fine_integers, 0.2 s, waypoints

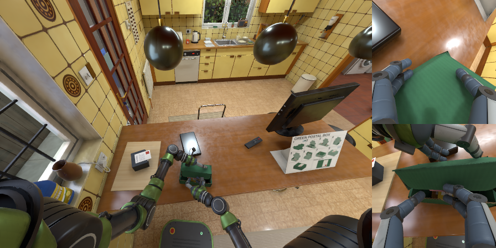R 385 -26 118, 73 25 -63, 15 -97 -20, 34, tips 0 -26 145, 12 26 147, -12 25 147. L 503 -69 102, 17 -64 -75, -59 -68 44, 85, tips 0 52 146, 12 -51 147, -12 -49 147. Base. Camera 111 4 939, 68 4 -74, 6 -100 0
38456,-2598,11796,-26331,-791,-11902,3382,0,-2581,14513,1151,2569,14708,-1151,2454,14668,50286,-6915,10195,23809,-7124,4828,8463,0,5214,14551,1152,-5059,14692,-1151,-4860,14658,0,0,0

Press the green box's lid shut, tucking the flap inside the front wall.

38495,-3188,11364,-26670,-1195,-10173,3422,0,-2546,14509,1152,2592,14648,-1151,2421,14663,49994,-7135,10094,24259,-7459,4710,8087,0,5193,14554,1151,-5134,14682,-1152,-4260,14658,1,8,2
